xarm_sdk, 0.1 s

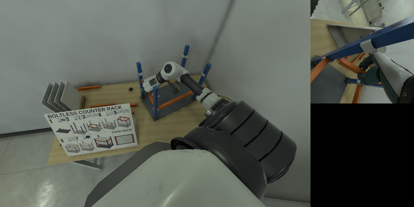R 446 -311 196, 39 -5 -92, 20 98 3, 9, tips 15 35 124, 24 58 126, 6 59 125, -10 41 59, -21 38 54. Base. Head -38 57. Camera 45 -48 809, 42 -33 -84, -62 -78 0
arm.set_servo_cartesian([446.3, -311.4, 195.7, 178.3, 22.8, 168.0])
arm.set_gripper_position(77)
arm.move_thumb(14.5, 35.2, 124.4)
arm.move_index(24.4, 58.5, 125.8)
arm.move_middle(5.8, 59.3, 125.0)
arm.move_ring(-9.6, 41.0, 58.7)
arm.move_little(-20.5, 38.2, 54.4)
base.move(0.0, 0.0, 0.0)
head.move(-38.4, 57.2)

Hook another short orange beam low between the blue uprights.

arm.set_servo_cartesian([447.8, -309.5, 181.6, 178.5, 15.4, 168.0])
arm.set_gripper_position(0)
arm.move_thumb(17.7, 55.3, 117.1)
arm.move_index(22.5, 49.0, 122.5)
arm.move_middle(5.4, 50.5, 121.0)
arm.move_ring(-9.8, 41.3, 58.3)
arm.move_little(-20.0, 38.1, 54.6)
base.move(0.0, 0.2, 0.0)
head.move(-38.5, 57.1)
